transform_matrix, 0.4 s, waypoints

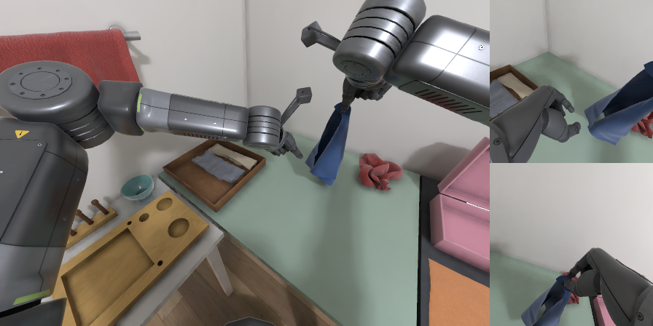R 613 -147 1092, 38 -4 -92, 73 -61 32, 0, tips 15 40 125, 17 54 126, 7 45 62, -10 43 56, -22 42 51. L 584 -46 953, 18 -65 -74, -90 -41 14, 12, tips 15 -28 124, 15 -66 125, 6 -44 75, -10 -40 66, -22 -39 60. Base. Head 12 32. Camera 171 18 1262, 73 17 -66, 20 -98 -4
right matrix: 0.571 0.727 0.382 0.613 0.795 -0.606 -0.036 -0.147 0.205 0.324 -0.924 1.092; gripper: 0.000; thumb: 0.015 0.040 0.125; index: 0.017 0.054 0.126; middle: 0.007 0.045 0.062; ring: -0.010 0.043 0.056; little: -0.022 0.042 0.051
left matrix: 0.397 -0.899 0.184 0.584 -0.637 -0.414 -0.650 -0.046 0.661 0.141 -0.737 0.953; gripper: 0.012; thumb: 0.015 -0.028 0.124; index: 0.015 -0.066 0.125; middle: 0.006 -0.044 0.075; ring: -0.010 -0.040 0.066; little: -0.022 -0.039 0.060
base: 0.000 0.000 0.000
head: 0.202 0.550

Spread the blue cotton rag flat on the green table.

right matrix: 0.571 0.727 0.381 0.613 0.795 -0.606 -0.036 -0.147 0.205 0.324 -0.924 1.092; thumb: 0.016 0.053 0.120; index: 0.019 0.040 0.121; little: -0.021 0.041 0.051
left matrix: 0.421 -0.853 0.308 0.580 -0.618 -0.518 -0.591 -0.054 0.664 0.059 -0.745 0.948; middle: 0.007 -0.044 0.074; little: -0.021 -0.039 0.060
